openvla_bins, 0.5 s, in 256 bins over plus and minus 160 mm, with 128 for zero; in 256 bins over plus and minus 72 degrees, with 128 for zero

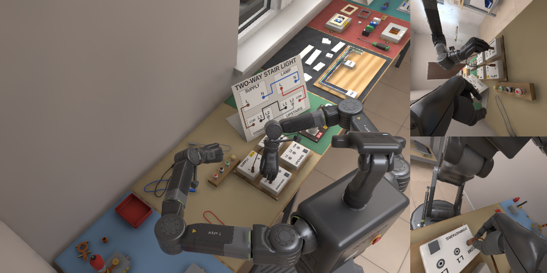R 285 176 1510, 3 63 78, -12 77 -62, 0, tips 14 40 125, 16 56 126, 7 44 65, -10 42 58, -22 41 53. L 31 82 1463, -4 -1 100, -99 10 -4, 10, tips 15 -29 124, 15 -64 125, 7 -44 74, -10 -41 66, -22 -39 60. Base. Camera 1379, -3 -63 -78

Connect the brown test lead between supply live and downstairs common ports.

128 128 128 128 128 128 23 128 113 130 127 139 130 128 127 132 128 126 132 129 127 130 128 128 128 128 128 128 25 128 128 128 128 128 128 128 128 128 128 128 128 128 128 128 128 128 128
